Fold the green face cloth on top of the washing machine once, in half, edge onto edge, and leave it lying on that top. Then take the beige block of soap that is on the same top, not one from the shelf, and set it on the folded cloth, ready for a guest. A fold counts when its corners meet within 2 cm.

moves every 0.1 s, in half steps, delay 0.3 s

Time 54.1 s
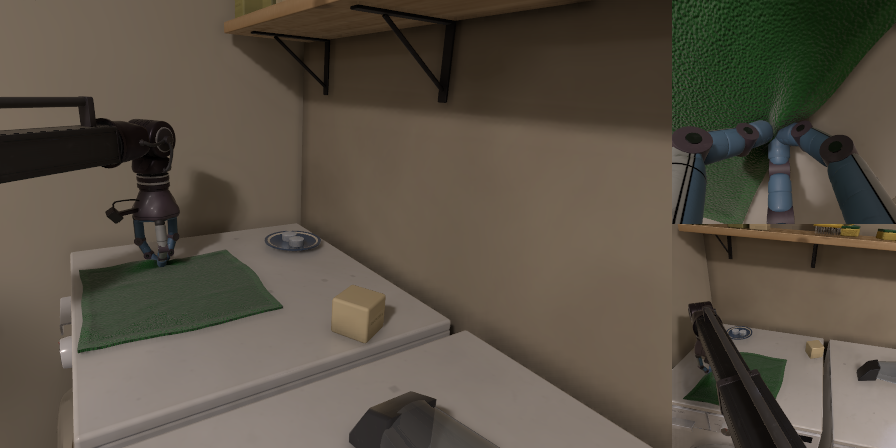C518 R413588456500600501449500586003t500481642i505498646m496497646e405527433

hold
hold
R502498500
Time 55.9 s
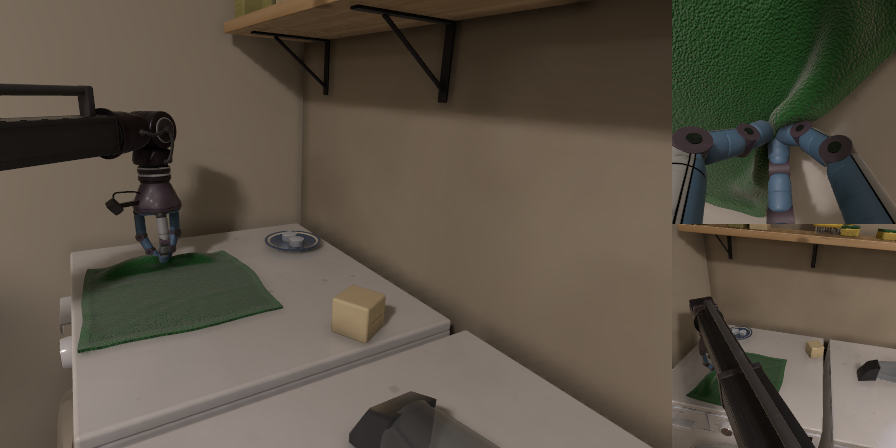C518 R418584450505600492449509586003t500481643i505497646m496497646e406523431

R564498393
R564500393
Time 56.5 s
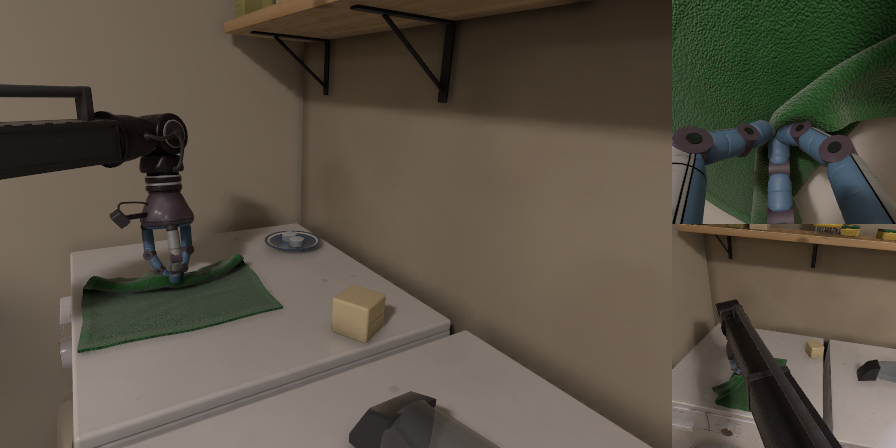C518 R431583427508599485450517585004t500481643i505497646m496497646e416523413

R537500436
R525500459498500498500
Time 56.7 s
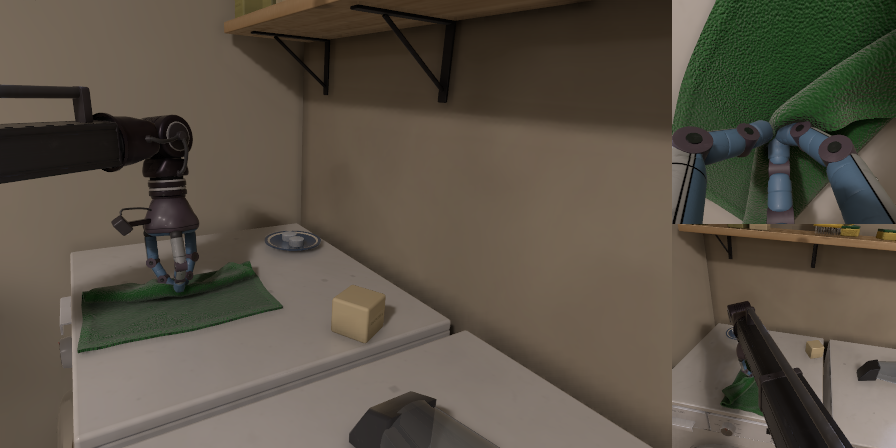C518 R437583417508599486450517585004t500481643i505497646m496497646e420523405

hold
R504500491
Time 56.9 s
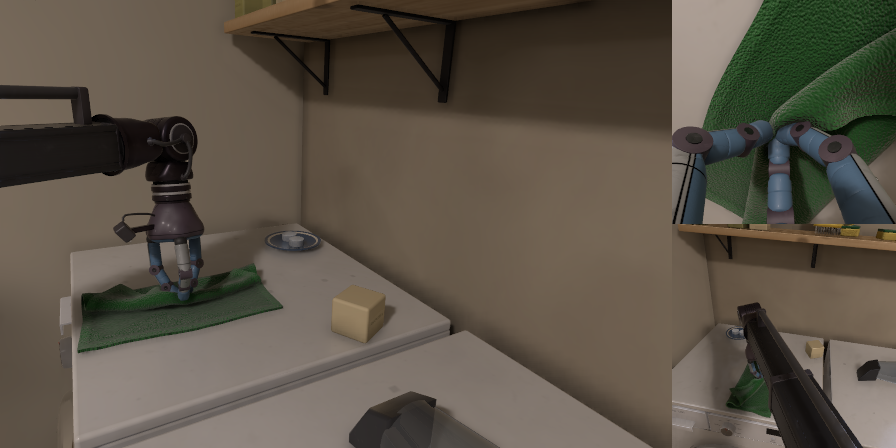C518 R440583412508599486450517585004t500481643i505497646m496497646e424523398

hold
hold
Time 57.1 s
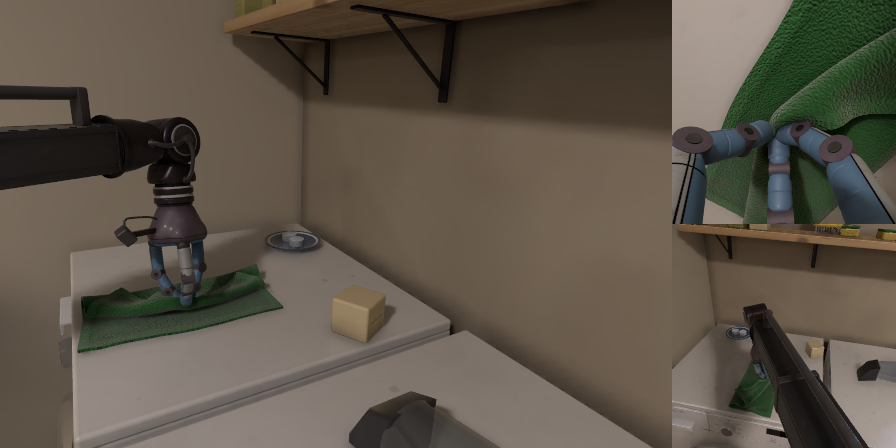C518 R443583407508599485450517585004t500481643i505497646m496497646e426523395

hold
Rt500522487i462483461m538482460
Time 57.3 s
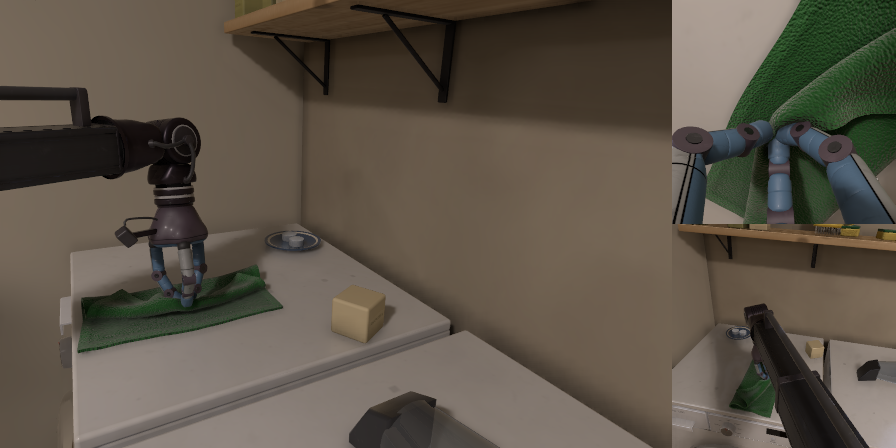C518 R443583407509598485450517585004t500481643i505497646m496497646e426523394

Rt500515492i473489475m527488475
Rt500501500i499503494m501504494
Rt500490503i519515500m480515500
Rt500488504i522517501m477518501
Rt500488504i520516503m478516503
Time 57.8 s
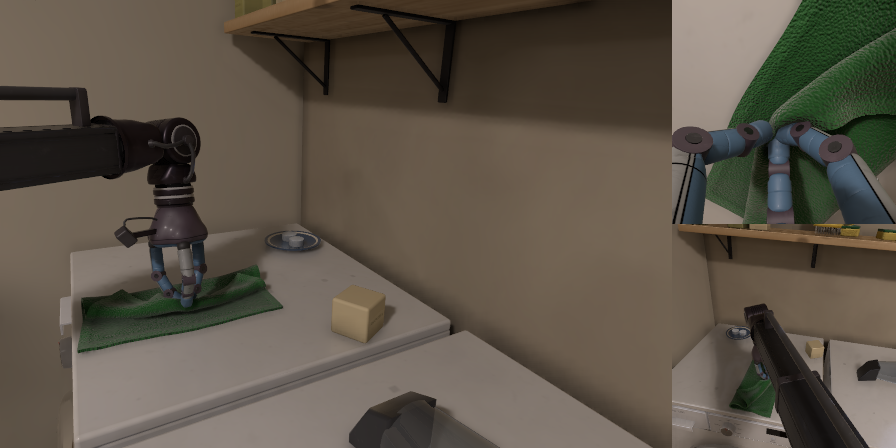C518 R443583406509598485450518585004t500481643i505497646m496497646e426523394

Rt500495502i510508502m490508502
Rt500499501i503502501m497502501
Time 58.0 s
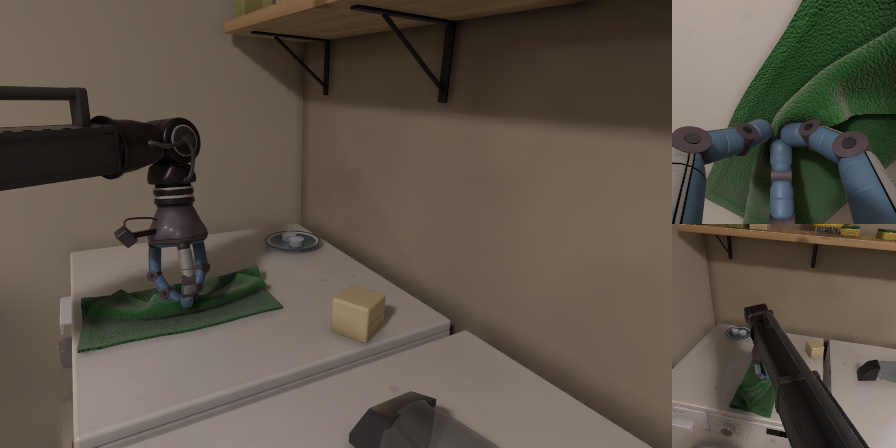C518 R443583406509598485450518585016t500477644i512504644m489504644e426523394

Rt500498500i503501500m497501500
R499496504493500495500t500492500i507504500m493504500
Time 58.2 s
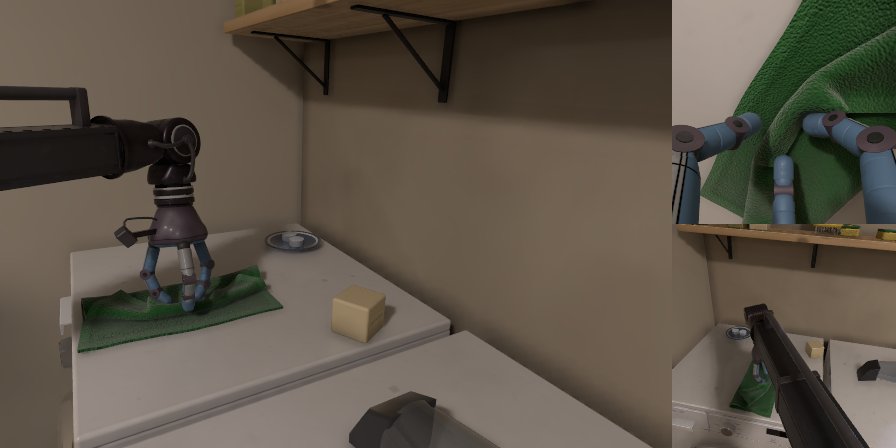C518 R443583406509598485450518585043t500470647i525515646m475515646e426523394

R496490509484500491500t500487500i511507500m488507500
R491484516477500486500t500483500i515509500m485509500
R488480523472500483500t500482500i516509500m484509500
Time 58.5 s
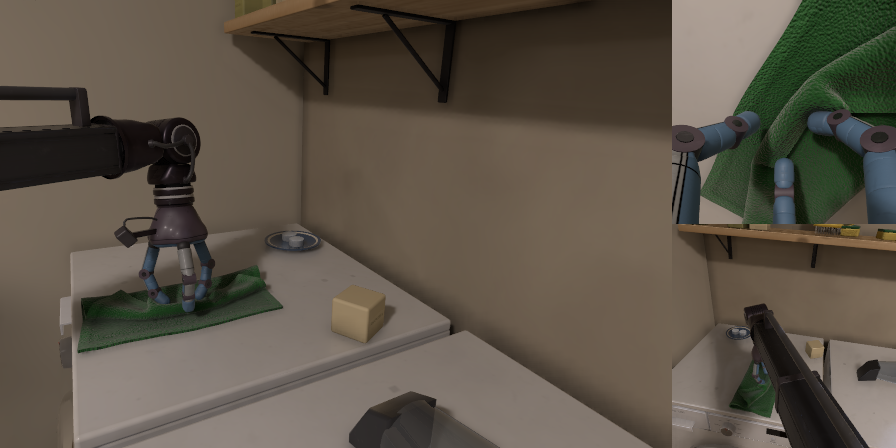C518 R443583406509598485450518585046t500469647i527515647m473516647e426523394

R483478528472500483500t500482500i517509500m484509500
R481480532475500484500t500484500i515508500m485509500
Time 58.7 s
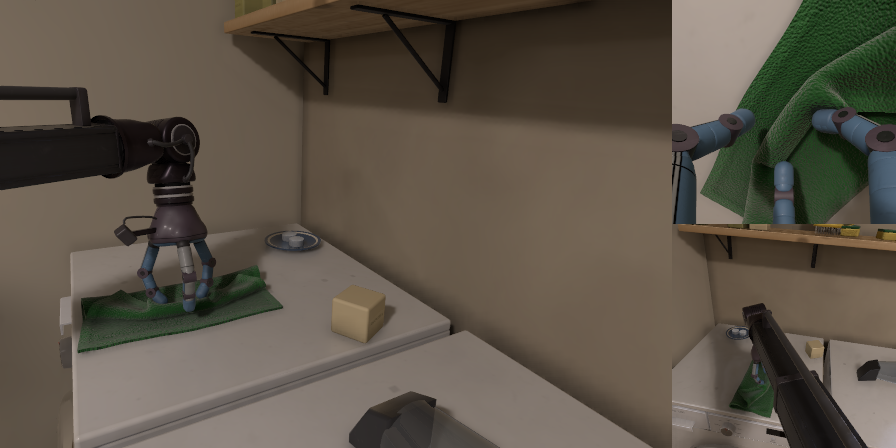C518 R443583407511598482450521584058t500462647i532519647m468519647e425523396

R480486534
R481496532493500497500t500495499
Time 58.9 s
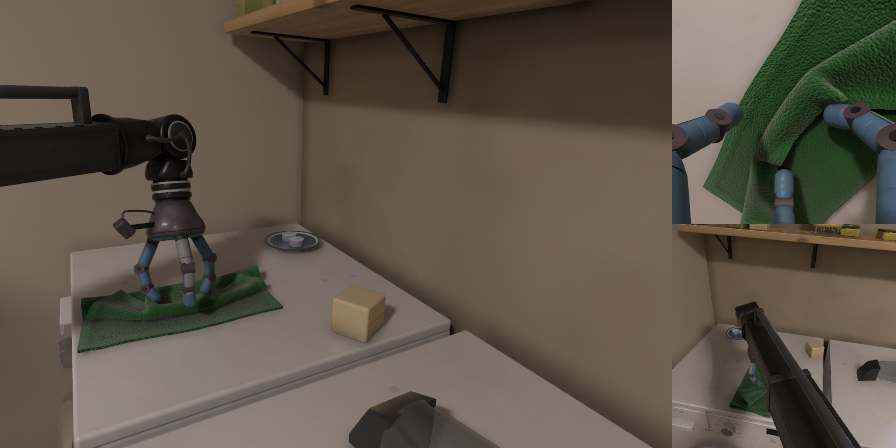C518 R442581408515596475451529582080t500451647i541524647m459524647e422523401

R486506525509500506500
R491516516521500513500
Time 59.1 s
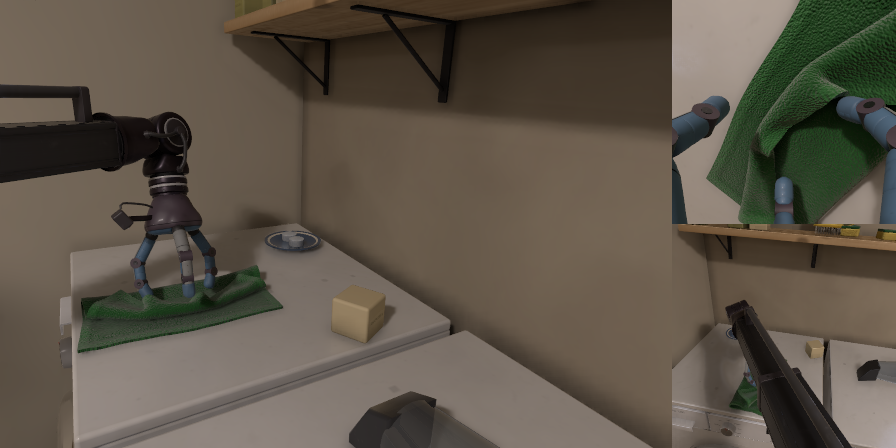C518 R441580410519593468453537580102t500440647i551529647m449529647e419523407

R497520505529500517500
R501520496529500517500
